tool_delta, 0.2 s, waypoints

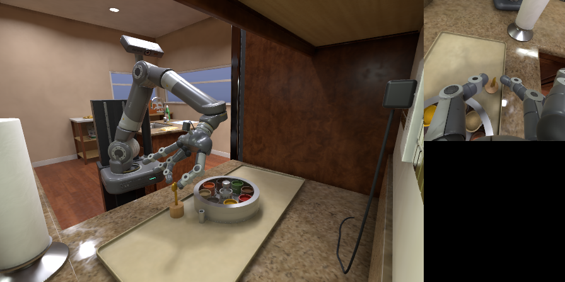R -111 248 536, -44 68 -59, -84 -6 54, 24, tips 0 -25 176, 30 125 157, 0 22 178, -30 124 157. Camera 371, 0 24 97, 100 1 0

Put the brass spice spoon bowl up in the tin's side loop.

R491500508500500500490t500505499i500499501m500495499r500499501
